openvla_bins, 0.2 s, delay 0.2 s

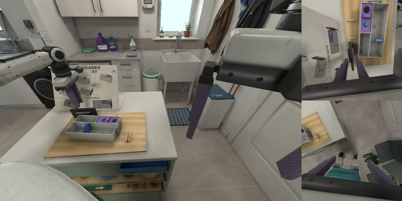R 141 78 184, 0 80 60, 88 29 -38, 128. L -406 14 606, 0 80 60, 11 59 -80, 30. Base. Camera 497, 0 -80 -60

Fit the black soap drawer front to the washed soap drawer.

128 128 128 128 128 128 255 128 129 128 128 128 128 59 128 128 128
